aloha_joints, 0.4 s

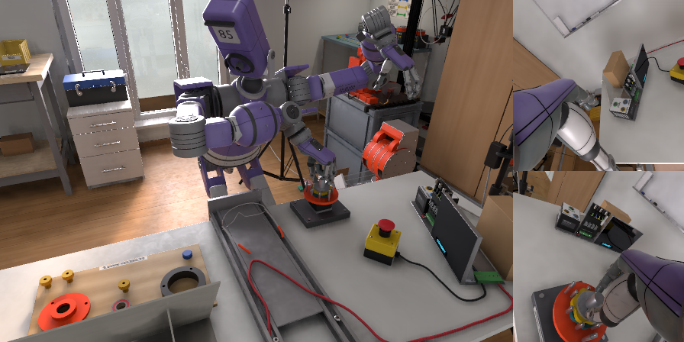R joints 132 23 -90 123 59 -72 69, 448 82 121, 5 3 -100, 80 60 6, 13, tips 15 27 125, 16 68 126, 7 43 68, -10 42 60. L joints 152 82 -61 119 89 -115 51, 380 372 335, 0 0 -100, -94 -34 0, 96, tips 15 12 123, 21 -106 124, 4 -106 125, -13 -107 122. Torso joints 296. Base. Camera 1212 -469 688, -79 35 -50, 41 91 -1
[2.647, 1.429, -1.069, 2.081, 1.558, -2.015, 0.888, 1.00, 0.015, 0.012, 0.123, 0.021, -0.106, 0.124, 0.004, -0.106, 0.125, -0.013, -0.107, 0.122, 2.301, 0.402, -1.573, 2.147, 1.033, -1.256, 1.210, 0.14, 0.015, 0.027, 0.125, 0.016, 0.068, 0.126, 0.007, 0.043, 0.068, -0.010, 0.042, 0.060, 0.296, 0.000, 0.000, 0.000]

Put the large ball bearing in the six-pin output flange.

[2.648, 1.428, -1.069, 2.081, 1.558, -2.017, 0.890, 1.00, 0.015, 0.012, 0.123, 0.021, -0.106, 0.124, 0.004, -0.106, 0.125, -0.013, -0.107, 0.122, 2.345, 0.450, -1.521, 2.154, 1.122, -1.271, 1.159, 0.21, 0.015, 0.020, 0.125, 0.015, 0.074, 0.126, 0.006, 0.044, 0.073, -0.010, 0.040, 0.066, 0.296, 0.000, 0.000, 0.000]
